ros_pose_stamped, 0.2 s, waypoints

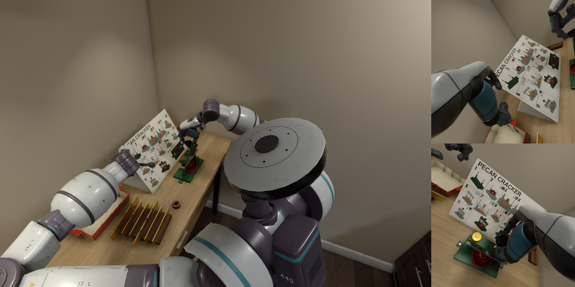R 693 -250 212, 0 -1 -100, 93 38 0, 19, tips 22 32 153, 23 86 154, 9 56 78. L 730 80 233, 33 -7 -94, -84 43 -32, 23, tips 24 -28 133, 25 -89 136, 9 -54 93. Base. Camera -61 406 1011, 51 -59 -63, -73 -68 6
right_pose: {position: {x: 0.6926, y: -0.2502, z: 0.2124}, orientation: {x: 0.558, y: 0.830, z: -0.005, w: 0.005}}
right_gripper: {position: 0.0192}
right_thumb: {thumb_x: 0.0219, thumb_y: 0.0315, thumb_z: 0.1527}
right_index: {index_x: 0.0228, index_y: 0.0860, index_z: 0.1544}
right_middle: {middle_x: 0.0088, middle_y: 0.0562, middle_z: 0.0783}
left_pose: {position: {x: 0.7303, y: 0.0802, z: 0.2335}, orientation: {x: -0.521, y: 0.836, z: -0.116, w: 0.124}}
left_gripper: {position: 0.0231}
left_thumb: {thumb_x: 0.0241, thumb_y: -0.0279, thumb_z: 0.1329}
left_index: {index_x: 0.0248, index_y: -0.0887, index_z: 0.1355}
left_middle: {middle_x: 0.0086, middle_y: -0.0543, middle_z: 0.0926}
base: {forward: 0.0000, left: 0.0000, turn_left: 0.000}

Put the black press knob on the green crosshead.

right_pose: {position: {x: 0.6924, y: -0.2504, z: 0.2082}, orientation: {x: 0.558, y: 0.830, z: 0.003, w: 0.006}}
right_gripper: {position: 0.0041}
right_thumb: {thumb_x: 0.0234, thumb_y: 0.0445, thumb_z: 0.1497}
right_index: {index_x: 0.0245, index_y: 0.0726, index_z: 0.1515}
right_middle: {middle_x: 0.0088, middle_y: 0.0562, middle_z: 0.0782}
left_pose: {position: {x: 0.7304, y: 0.0799, z: 0.2333}, orientation: {x: -0.521, y: 0.836, z: -0.116, w: 0.124}}
left_gripper: {position: 0.0227}
left_thumb: {thumb_x: 0.0242, thumb_y: -0.0280, thumb_z: 0.1329}
left_index: {index_x: 0.0247, index_y: -0.0894, index_z: 0.1354}
left_middle: {middle_x: 0.0086, middle_y: -0.0545, middle_z: 0.0922}
